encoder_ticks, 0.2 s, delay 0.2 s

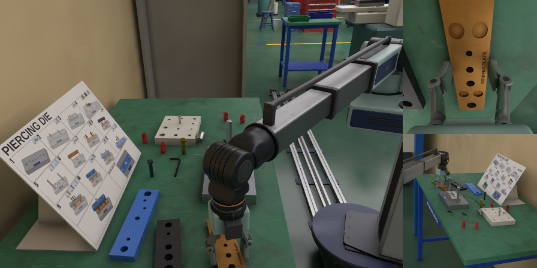R joints -72 90 240 248 0 -90 128, 342 902 14, 0 0 -100, -83 -56 0, 56. Torso joints 614. Base. Camera 175 1352 556, 39 -80 -46, -91 -42 -4
1228,3071,240,248,2047,1023,3504,56,614,0,0,2048

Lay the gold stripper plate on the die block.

1228,3105,240,248,2047,991,3504,43,614,0,0,2048
